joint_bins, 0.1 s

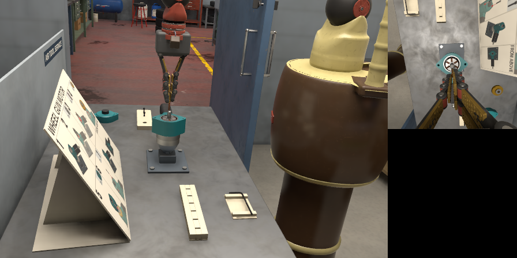R joints -22 21 25 101 0 32 97, 528 206 207, 1 0 -100, 96 27 1, 2. Torso joints 409. Base. Camera 364 1201 527, 8 -92 -39, -99 -12 8

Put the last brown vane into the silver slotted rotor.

128 128 129 128 128 127 128 0 128 128 128 128
